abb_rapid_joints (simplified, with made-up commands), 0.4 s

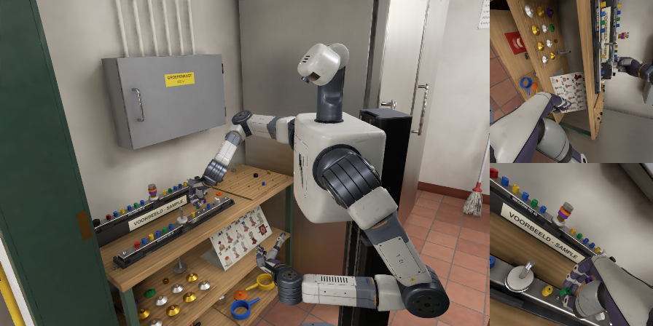R joints 88 58 -113 123 -144 93 -56, 489 -325 78, 8 -10 -99, 64 -76 12, 8, tips 16 35 124, 24 59 125, 7 57 125, -10 43 56, -22 42 51. L joints -36 7 -14 122 77 -64 45, 215 -46 53, -29 -92 26, -64 38 66, 96, tips 15 12 123, 21 -106 124, 4 -106 125, -13 -107 122, -28 -104 102. Torso joints 691. Base. Camera 330 808 662, -4 -94 -34, -100 6 -4
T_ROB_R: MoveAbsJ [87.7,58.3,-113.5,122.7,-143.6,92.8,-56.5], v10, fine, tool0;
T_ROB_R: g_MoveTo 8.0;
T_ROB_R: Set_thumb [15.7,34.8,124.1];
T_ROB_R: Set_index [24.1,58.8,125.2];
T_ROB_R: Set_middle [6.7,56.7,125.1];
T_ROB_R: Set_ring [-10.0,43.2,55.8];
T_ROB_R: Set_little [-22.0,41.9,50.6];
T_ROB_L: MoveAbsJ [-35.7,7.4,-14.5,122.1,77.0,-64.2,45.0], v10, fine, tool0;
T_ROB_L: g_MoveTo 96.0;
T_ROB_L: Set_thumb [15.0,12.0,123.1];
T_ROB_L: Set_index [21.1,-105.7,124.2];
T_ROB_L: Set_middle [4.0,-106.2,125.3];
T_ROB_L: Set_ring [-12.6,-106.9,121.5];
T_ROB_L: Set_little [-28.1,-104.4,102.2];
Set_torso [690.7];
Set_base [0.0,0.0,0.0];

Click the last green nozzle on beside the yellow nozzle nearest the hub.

T_ROB_R: MoveAbsJ [85.4,57.9,-114.2,120.7,-144.5,90.3,-55.9], v60, fine, tool0;
T_ROB_R: g_MoveTo 0.0;
T_ROB_R: Set_thumb [17.7,49.7,119.1];
T_ROB_R: Set_index [22.1,50.8,123.1];
T_ROB_R: Set_middle [5.7,50.2,122.1];
T_ROB_R: Set_ring [-10.3,42.6,56.0];
T_ROB_R: Set_little [-21.4,41.5,50.9];
T_ROB_L: MoveAbsJ [-35.7,7.4,-14.5,122.1,76.9,-64.2,45.0], v10, fine, tool0;
